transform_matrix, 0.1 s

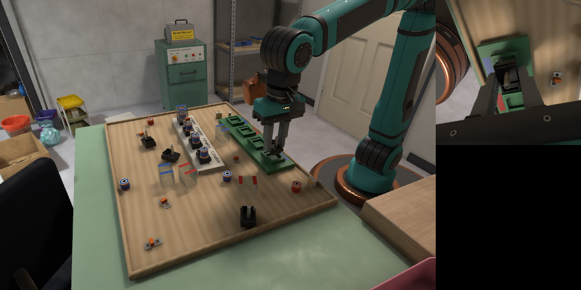R 616 290 908, 0 0 -100, 95 31 0, 29. Camera 816 833 1263, -9 -84 -54, -99 11 0
matrix: -0.307 0.952 0.001 0.616 0.952 0.307 0.003 0.290 0.003 0.002 -1.000 0.908; gripper: 0.029

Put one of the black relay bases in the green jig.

matrix: -0.295 0.955 0.000 0.614 0.955 0.295 0.002 0.289 0.002 0.000 -1.000 0.904; gripper: 0.023
